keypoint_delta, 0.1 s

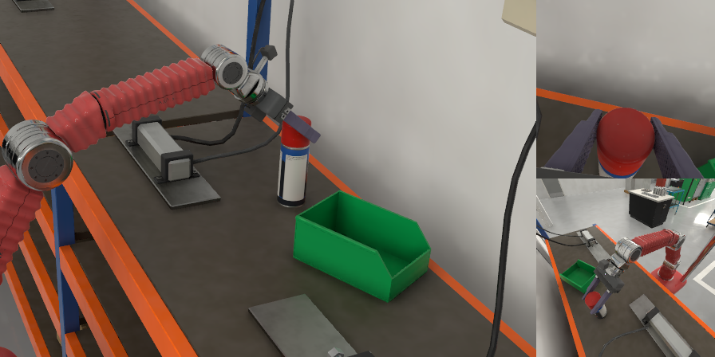R 123 789 1746, 65 65 39, 52 -1 -85, 64. Camera 964, 3 46 89, 100 -6 0

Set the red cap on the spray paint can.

R501504500501501496496501505
